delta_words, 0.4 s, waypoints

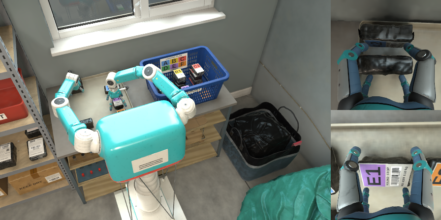R -340 1415 1337, 0 100 1, -42 1 -91, 126, tips 0 -73 123, 72 0 123, 0 72 123, -73 0 123. L -643 1393 1456, -21 85 49, 41 -38 83, 100, tips 0 57 123, 56 0 123, 0 -56 123, -56 0 123. Base. Camera 1447, 0 75 67, 100 0 0

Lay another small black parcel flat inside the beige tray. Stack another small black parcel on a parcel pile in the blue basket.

R down 1 close 21t500514500i486500500m500486500r514500500 L left 1 down 1 close 27t500486500i486500500m500514500r514500500
